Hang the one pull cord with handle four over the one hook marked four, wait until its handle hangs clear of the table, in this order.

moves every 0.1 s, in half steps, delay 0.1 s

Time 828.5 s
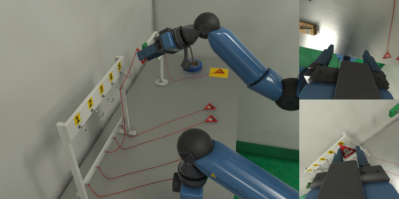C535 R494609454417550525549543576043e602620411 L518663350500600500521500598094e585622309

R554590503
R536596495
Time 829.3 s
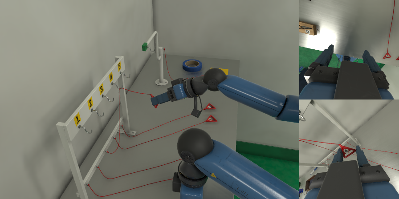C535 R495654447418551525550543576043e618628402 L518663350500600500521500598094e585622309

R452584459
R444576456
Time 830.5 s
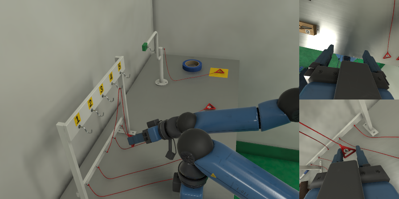C535 R475676431418551525549543576043e598619401 L518663350500600500521500598094e585622309

hold
hold
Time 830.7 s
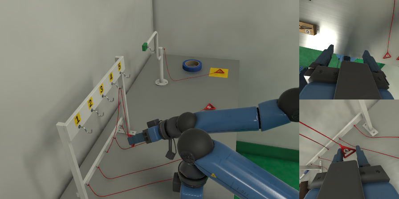C535 R475676432418551525549543576043e598619401 L518663350500600500521500598094e585622309

hold
hold
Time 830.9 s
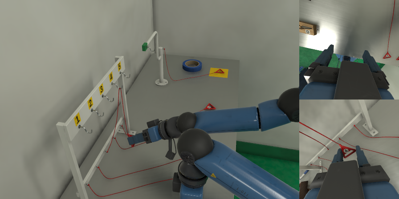C535 R475676432418551525549543576043e598619401 L518663350500600500521500598094e585622309

R500498500499500501527
hold
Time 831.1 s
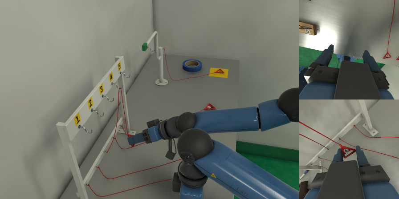C535 R475675432417550525549544575043e598619401 L518663350500600500521500598094e585622309

hold
hold
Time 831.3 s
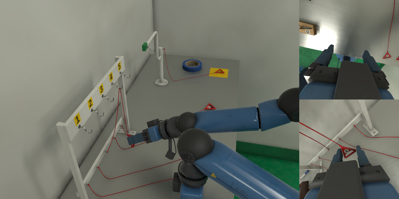C535 R475675432417550525549544575061e598619402 L518663350500600500521500598094e585622309

hold
hold
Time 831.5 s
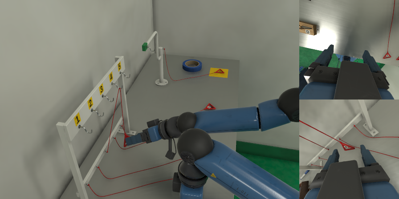C535 R475675432417550525549544575070e598619402 L518663350500600500521500598094e585622309

R504498499
R520492495
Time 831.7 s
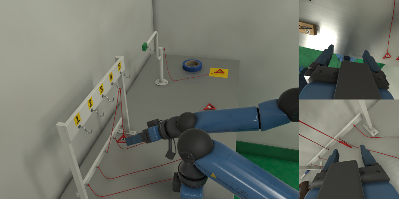C535 R476675431417550525549544575070e598620401 L518663350500600500521500598094e585622309

R539484489
R556476484
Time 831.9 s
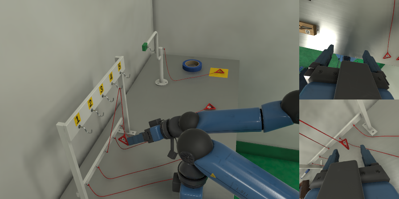C535 R480674430417550525549544575070e604623400 L518663350500600500521500598094e585622309

R565470482
R566470481
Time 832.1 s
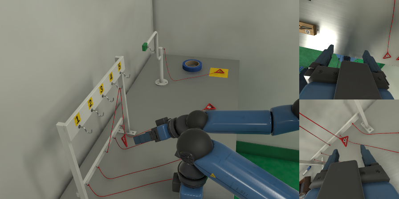C535 R489670428417550525549544575070e612626398 L518663350500600500521500598094e584622309

R559472482
R545480487
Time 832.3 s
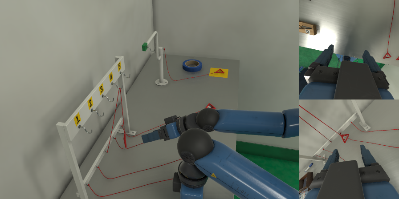C535 R495667426417550525549544575070e620629396 L518663350500600500521500598094e585622309

R529486490
R514494495
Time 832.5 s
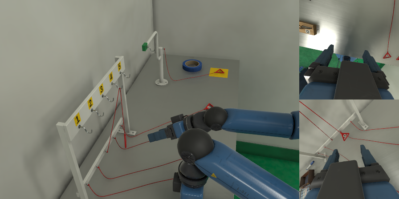C535 R497666425417550525549544575070e624630396 L518663350500600500521500598094e585622309

hold
hold
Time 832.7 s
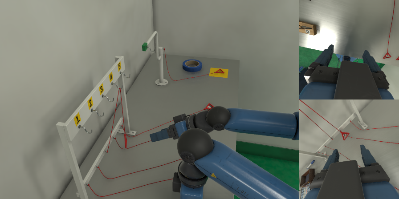C535 R498666425417550525549544575070e625630395 L518663350500600500521500598094e585622309

hold
R500498500
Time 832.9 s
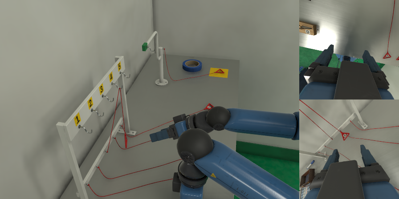C535 R498666425417550525549544575070e625630396 L518663350500600500521500598094e585622309

hold
hold
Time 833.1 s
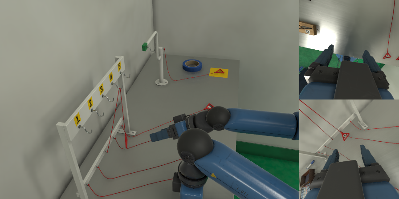C535 R498666425417550525549544575070e625630396 L518663350500600500521500598094e585622309

hold
hold
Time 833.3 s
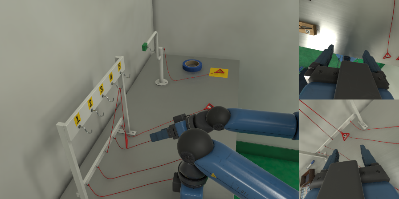C535 R498666425417550525549544575070e625630396 L518663350500600500521500598094e585622309

hold
hold
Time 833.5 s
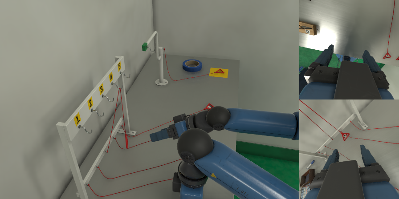C535 R498666425417550525549544575070e625630396 L518663350500600500521500598094e585622309

hold
hold
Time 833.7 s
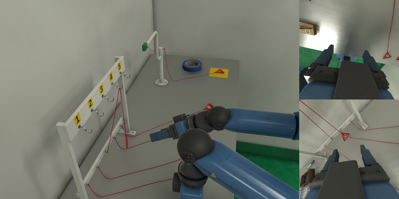C535 R498666425417550525549544575070e625630395 L518663350500600500521500598094e585622309

hold
hold
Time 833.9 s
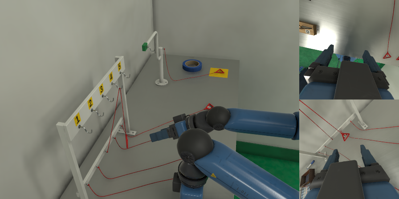C535 R498666425417550525549544575070e625630395 L518663350500600500521500598094e585622309

hold
hold
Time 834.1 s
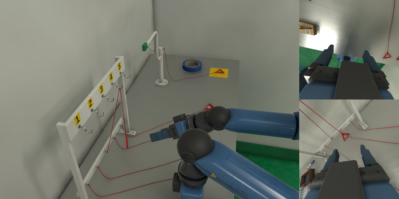C535 R498666425417550525549544575070e625630395 L518663350500600500521500598094e585622309

hold
hold
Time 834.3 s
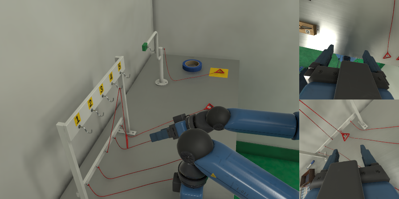C535 R498666425417550525549544575070e625630395 L518663350500600500521500598094e585622309

hold
hold
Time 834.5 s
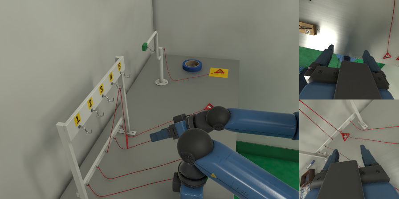C535 R498666425417550525549544575070e625630395 L518663350500600500521500598094e585622309

hold
hold
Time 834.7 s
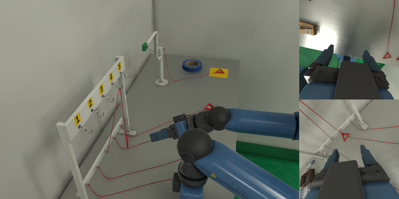C535 R498666425417550525549544575070e625630395 L518663350500600500521500598094e585622309

hold
hold
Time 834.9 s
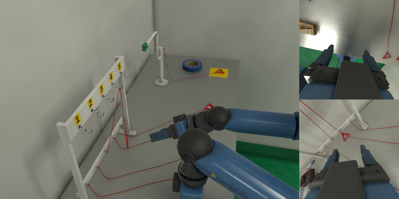C535 R498666425417550525549544575070e625630395 L518663350500600500521500598094e585622309

hold
hold
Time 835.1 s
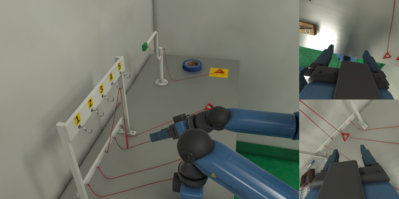C535 R498666425417550525549544575070e625630395 L518663350500600500521500598094e585622309

hold
hold
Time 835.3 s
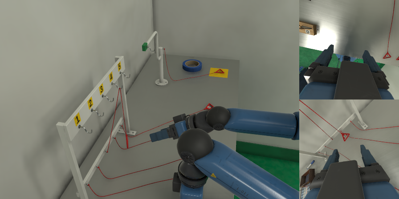C535 R498666425417550525549544575070e625630395 L518663350500600500521500598094e585622309

hold
hold
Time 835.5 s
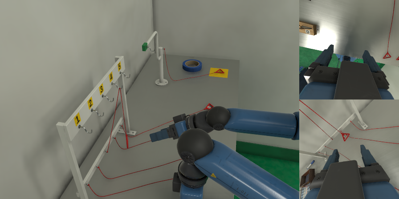C535 R498666425417550525549544575070e625630395 L518663350500600500521500598094e585622309

hold
hold
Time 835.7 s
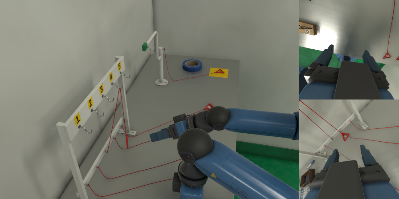C535 R498666425417550525549544575070e625630395 L518663350500600500521500598094e585622309

done
